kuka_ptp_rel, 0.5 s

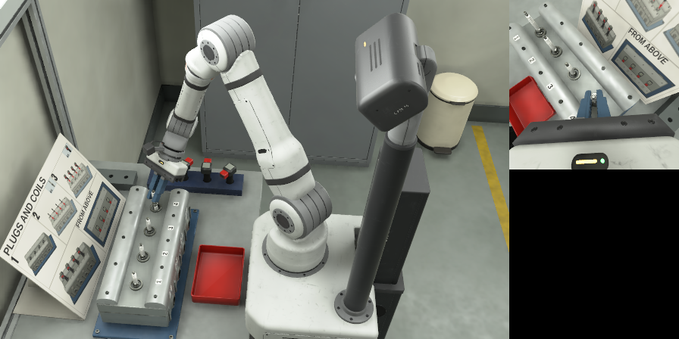R joints 41 32 126 58 42 33, 450 -170 165, 34 46 -82, 82 -58 1, 9. Torso joints 605. Base. Camera 131 856 1341, 3 -70 -71, -100 -7 2

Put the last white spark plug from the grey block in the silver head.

PTP_REL {A1 -0.01, A2 1.81, A3 -0.24, A4 1.47, A5 -0.81, A6 -1.96}
GRIP(0.0)
